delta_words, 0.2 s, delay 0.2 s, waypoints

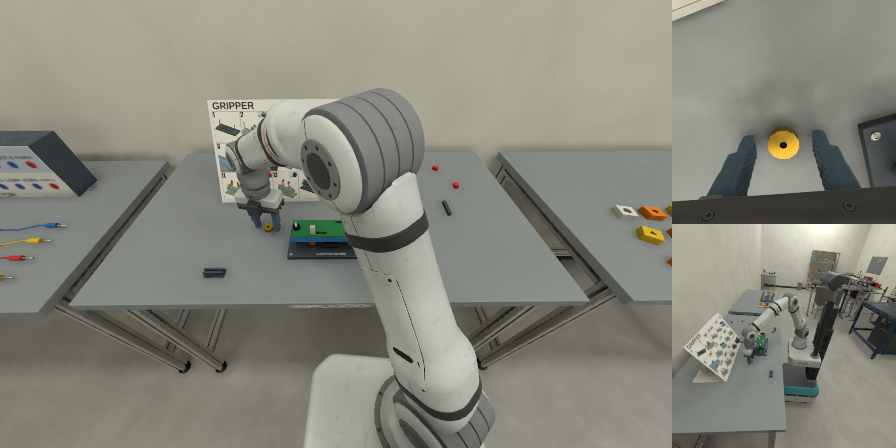R -196 503 468, 0 100 0, 98 0 -21, 49. Base. Camera 524, 0 73 68, 100 0 0

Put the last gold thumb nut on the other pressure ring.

R down 8 tipaway 0 close 34 B500500500
